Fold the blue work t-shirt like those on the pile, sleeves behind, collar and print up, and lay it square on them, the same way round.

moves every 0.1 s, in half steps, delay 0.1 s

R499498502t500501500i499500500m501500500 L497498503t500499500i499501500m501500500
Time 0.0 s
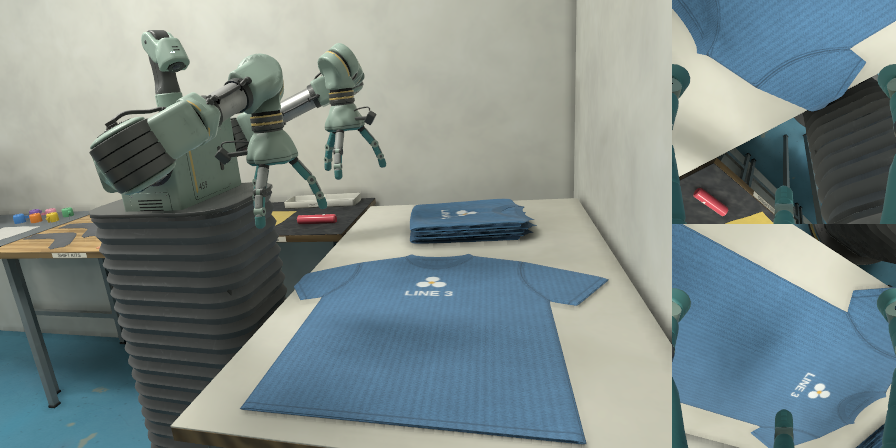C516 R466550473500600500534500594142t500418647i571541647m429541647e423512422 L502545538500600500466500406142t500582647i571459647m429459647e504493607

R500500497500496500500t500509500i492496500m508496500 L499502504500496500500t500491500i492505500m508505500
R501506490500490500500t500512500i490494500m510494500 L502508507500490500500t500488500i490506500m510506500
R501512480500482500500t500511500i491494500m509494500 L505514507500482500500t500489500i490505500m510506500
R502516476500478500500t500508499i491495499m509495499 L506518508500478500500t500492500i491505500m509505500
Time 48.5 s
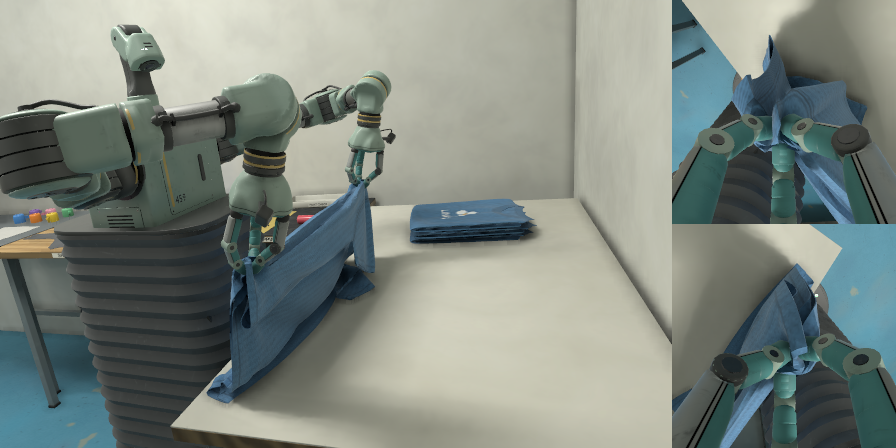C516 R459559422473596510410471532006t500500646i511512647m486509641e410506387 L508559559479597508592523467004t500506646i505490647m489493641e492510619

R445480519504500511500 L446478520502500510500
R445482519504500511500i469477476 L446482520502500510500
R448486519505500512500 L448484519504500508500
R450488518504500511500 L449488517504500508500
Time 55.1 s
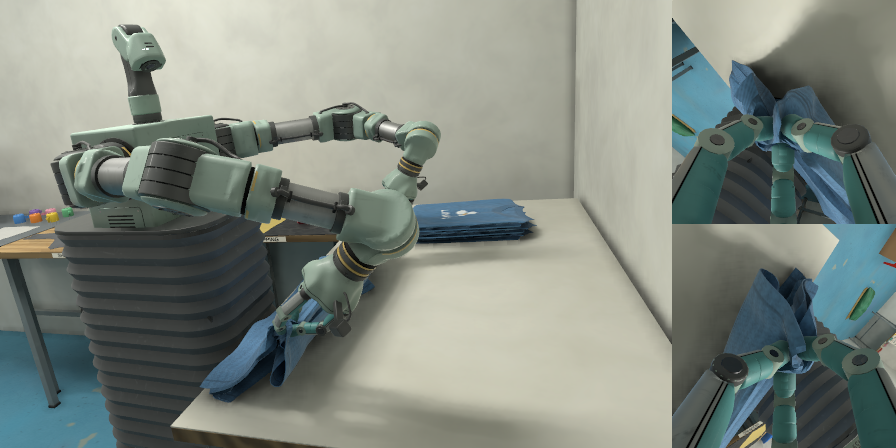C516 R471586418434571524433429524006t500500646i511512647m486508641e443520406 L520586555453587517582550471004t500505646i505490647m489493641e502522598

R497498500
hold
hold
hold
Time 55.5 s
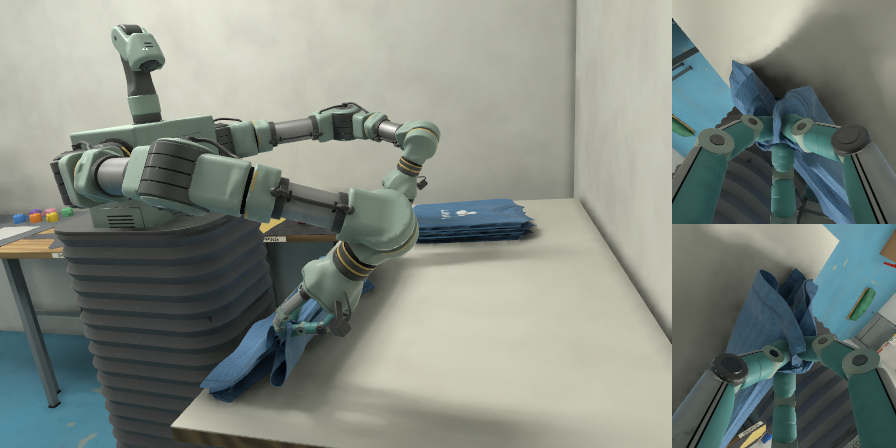C516 R471586418434571524433429524006t500500646i511512647m486508641e443520406 L520586555453587517582550471004t500505646i505490647m489493641e502522598

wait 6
R505506497 L508506496
R516514493498500499500 L518514494
R525522492498500496500 L526522491500500497500
R526522491497500495500 L527524489498500496500
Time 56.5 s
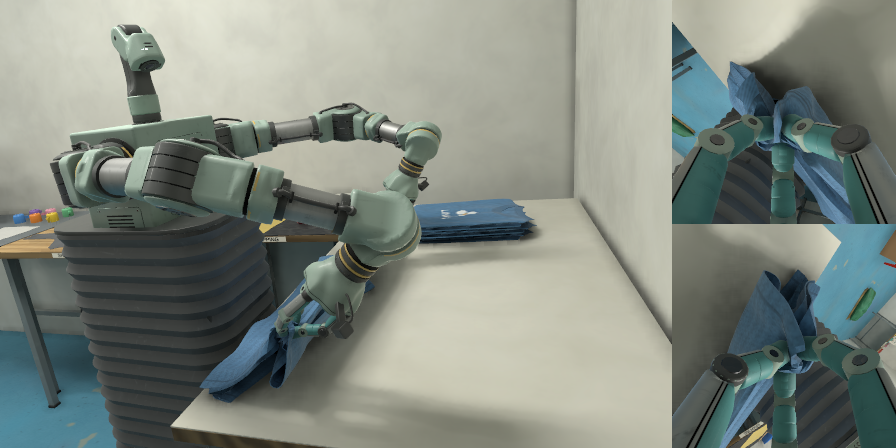C516 R472587417434571524433430524006t500500646i511512647m486508641e445521408 L522587554453587517582550470004t500505646i505490647m489493641e503522596

R523522491496500492500 L526524491500500494500
R523522491496498492500 L526522491500500494500
R523522491498498490500 L526522491498500493500
R523524491496500489500 L526522491
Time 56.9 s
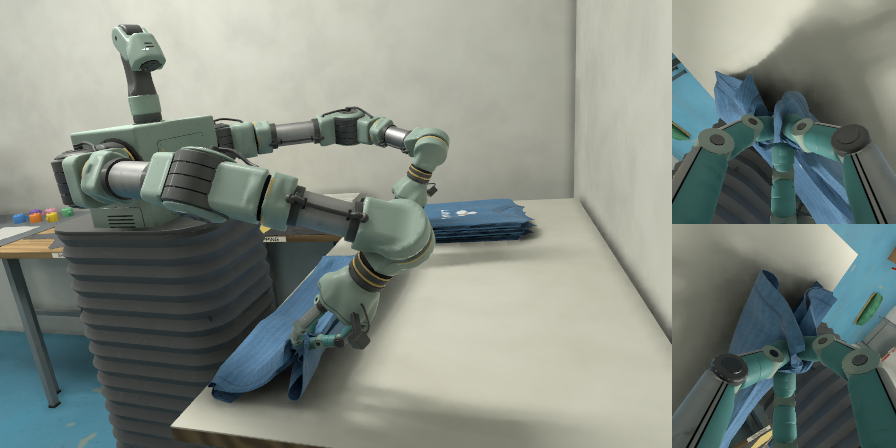C516 R478592415437574523430433525006t500500646i511512647m486508641e448525412 L527592552455588516583548470004t500505646i505490647m489493641e504525592

R523524491495500488500 L526524491498500493500
R526524491493500486500 L526524491496500492500
R526526491494500485500 L527526489496500489500
R523526491494500482500 L527526489496500489500
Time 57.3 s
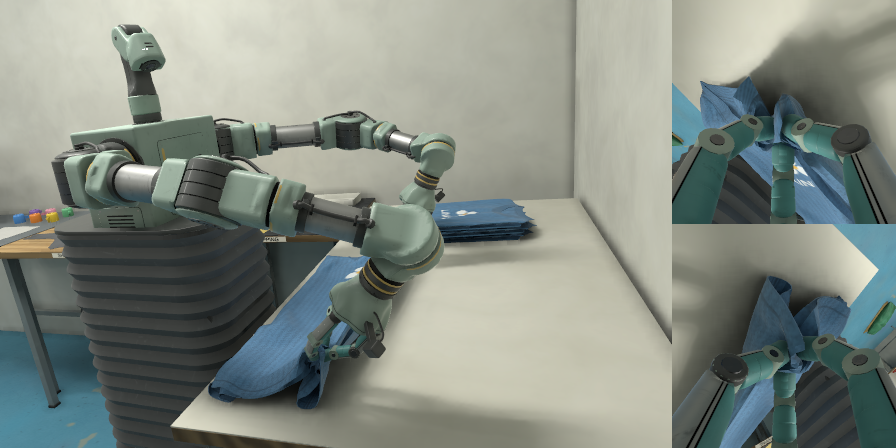C516 R484597413443579520425439527006t500500646i511512647m486508641e452530417 L533597550459590515585543469004t500505646i505490647m489493641e505528587

R523524491493500481500 L527526489496500489500
R521524491493500481500 L526524491496500489500
R519522493494500482500 L522522492496500489500
R518520494494500485500 L521522494496500489500
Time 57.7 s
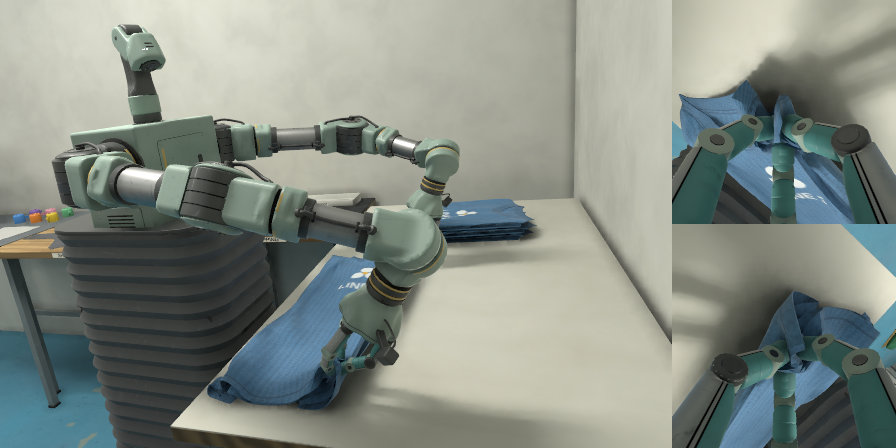C516 R489602411451585518420448529006t500499646i511512647m486508641e451531416 L538602548464592513587538469004t500505646i505490647m489493641e505530584

R516518493496500486500 L519518495496500489500
R515516494495500488500 L517516496496500489500
R512516495496500489500 L514516496496500489500
R511514496496500489500 L512514495496500489500
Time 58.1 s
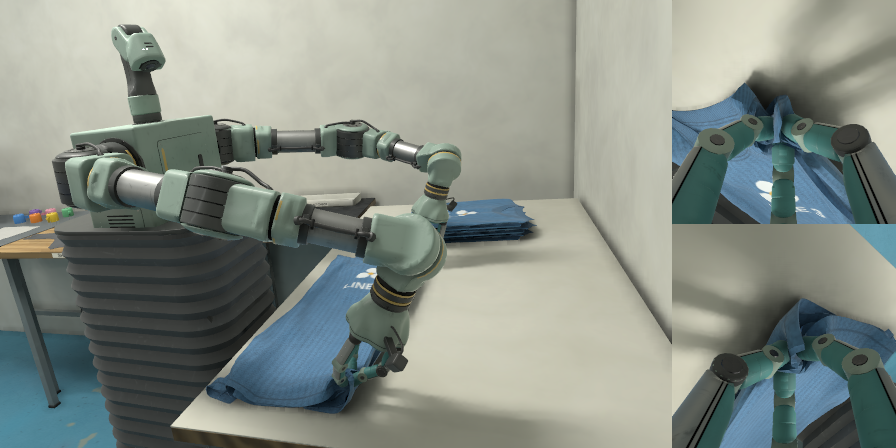C516 R493606410458590515416456530006t500499646i511512647m486508641e451533416 L542606547470595511589532468004t500505646i505490647m489493641e505533583

R509512495496500489500 L511512496498500490500
R508510496496500492500 L508510496498500490500
L504506498498500493500
hold
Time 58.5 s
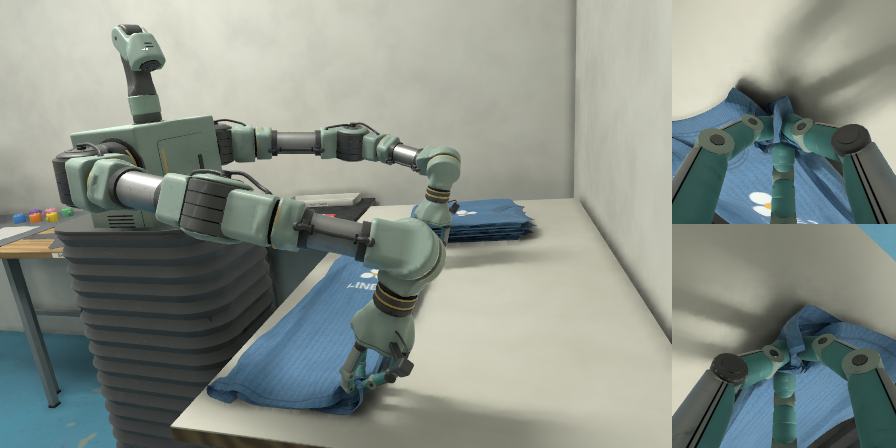C516 R496609409464592513413461531006t500499646i511512647m486508641e451534416 L545609546476597509591526467004t500505646i505490647m489493641e504535583

hold
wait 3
Rt500524483 Li471523474
Rt500511491i480483485m507495496 Lt500489492i482517484m507505496
Rt500482500i505497497m490505503 Lt500516500i509502497m489494503
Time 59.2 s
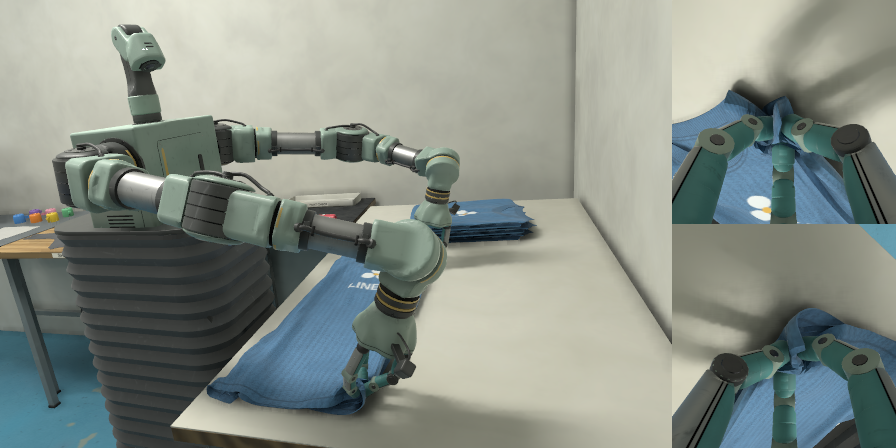C516 R497609409464592513413462531006t500499646i511512647m486508641e451535417 L545609546477597508591524467004t500505646i505490647m489493641e504535584

Rt500459501i525510500m477513506 Lt500531502i529490500m474486506
Rt500462501i530515500m474516505 Lt500537501i535484500m472483505
Lt500527500m478487503
Rt500488499i512506500m492505501 Lt500513499i514492499m491494500
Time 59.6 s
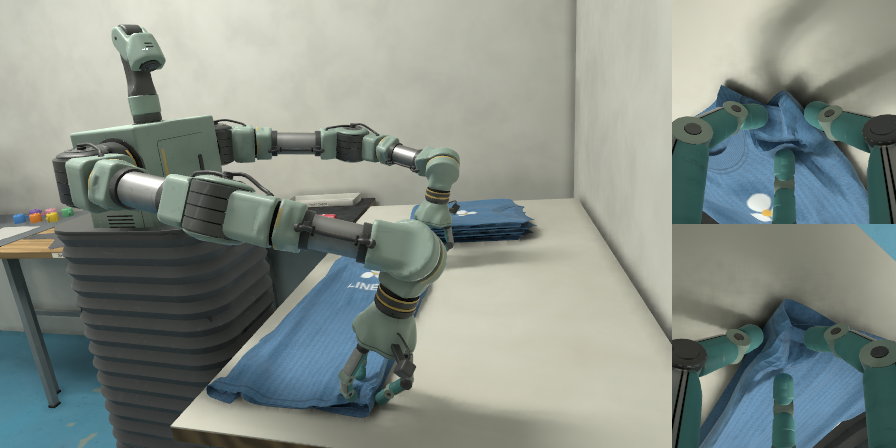C516 R497609408464592513413462531053t500466648i528517647m469518646e451535416 L545609546477597508591524467050t500533647i526485647m469482646e504535584

Rt500491499i503502500m498502500 Li504498500m498499500
Rt500492499
Rt500493500
hold
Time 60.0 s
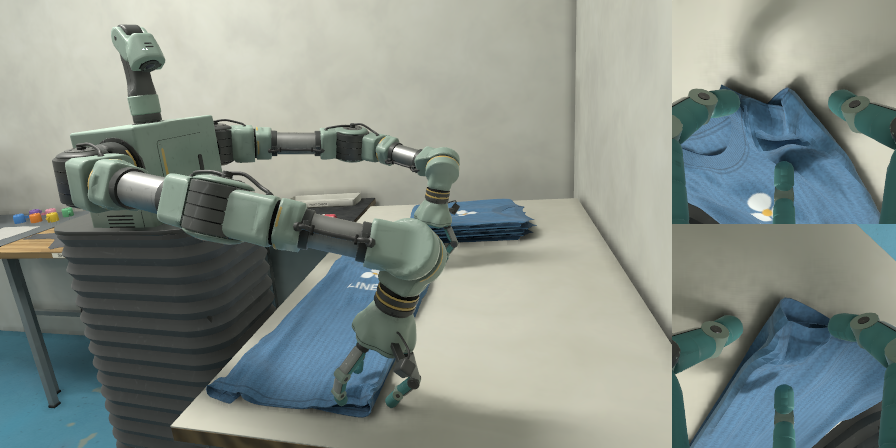C516 R497609409464593513413462531074t500456646i540523647m461523647e451535416 L545609546477597508591524467076t500546646i540477646m460477646e504535584

R494494500500500497500t500495501 L497492500498500499500
R493486502500500494500t500495501 L497484500498500496500
R493472502498500490500 L496470502498500493500
R495460503496500486500t500501500 L494458500498500490500
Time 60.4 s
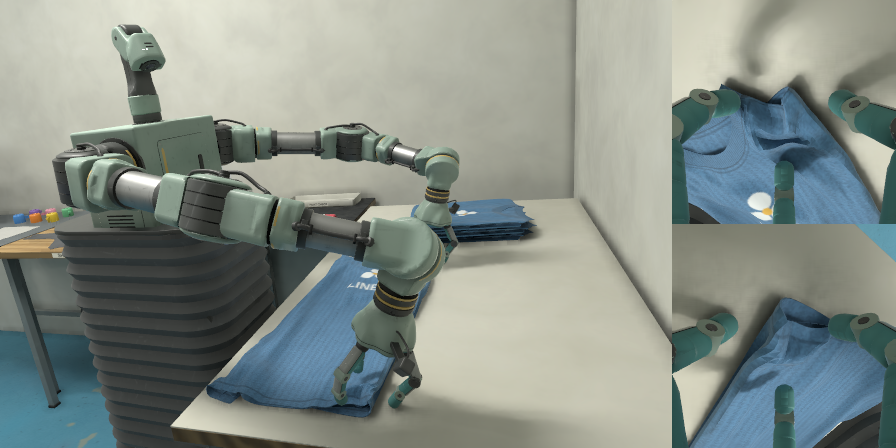C516 R497608408466593512412463531077t500452646i539523647m461523647e450534415 L545608546478597508591523467075t500546646i539477647m460477647e504535585

R493446502494500482500t500503500 L493446502496500489500
R493438502491500479500t500504500 L494438500495500488500
R493432502491500477500 L496434502495500488500
R495430503492500478500 L497432500496500486500
